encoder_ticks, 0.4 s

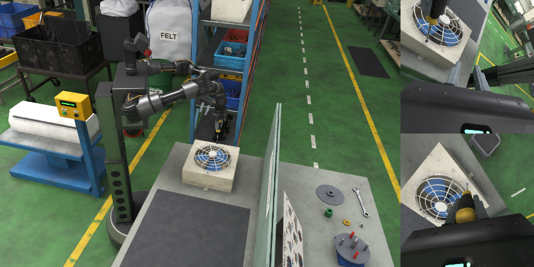R joints 110 -3 -130 79 -53 27 -139, 577 -46 258, 1 0 -100, 73 69 0, 29. L joints 76 34 -78 86 -67 40 -119, 493 101 280, -39 -75 -54, -89 15 43, 30. Torso joints 911. Base. Camera 227 -1582 1363, 12 79 -60, 99 -12 4
3303,2015,573,2950,1445,2351,461,29,2908,2439,1157,3023,1284,2506,691,30,911,0,0,2048

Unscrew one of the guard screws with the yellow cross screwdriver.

3265,2038,667,2920,1334,2317,875,0,2908,2438,1156,3021,1284,2506,690,30,911,0,0,2048
